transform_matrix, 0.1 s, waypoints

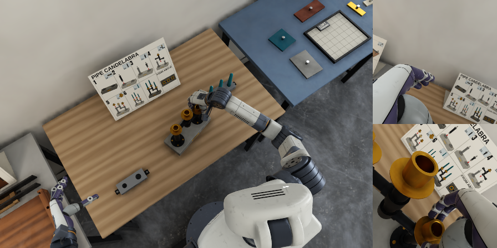R 574 -230 181, 0 -1 -100, 93 36 -1, 38, tips 14 20 124, 24 73 126, 6 73 125, -9 40 61, -21 39 55. L 458 341 532, 39 -76 -52, -89 -45 0, 96, tips 15 12 123, 21 -106 124, 4 -106 125, -13 -107 122, -28 -104 102. Base. Camera 147 131 1435, 29 -20 -93, -60 -80 -2
right matrix: -0.364 0.931 -0.004 0.574 0.931 0.364 -0.013 -0.230 -0.011 -0.008 -1.000 0.181; gripper: 0.038; thumb: 0.014 0.020 0.124; index: 0.024 0.073 0.126; middle: 0.006 0.073 0.125; ring: -0.009 0.040 0.061; little: -0.021 0.039 0.055
left matrix: 0.237 -0.891 0.387 0.458 -0.467 -0.454 -0.759 0.341 0.852 0.000 -0.524 0.532; gripper: 0.096; thumb: 0.015 0.012 0.123; index: 0.021 -0.106 0.124; middle: 0.004 -0.106 0.125; ring: -0.013 -0.107 0.122; little: -0.028 -0.104 0.102
base: 0.000 0.000 0.000

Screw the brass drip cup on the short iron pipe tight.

right matrix: -0.945 0.326 -0.003 0.575 0.326 0.945 -0.003 -0.230 0.002 -0.003 -1.000 0.181; gripper: 0.037; middle: 0.006 0.073 0.126; ring: -0.010 0.040 0.064; little: -0.021 0.038 0.057
left matrix: 0.240 -0.892 0.384 0.458 -0.463 -0.453 -0.762 0.342 0.853 0.006 -0.521 0.530
base: 0.000 0.001 0.000
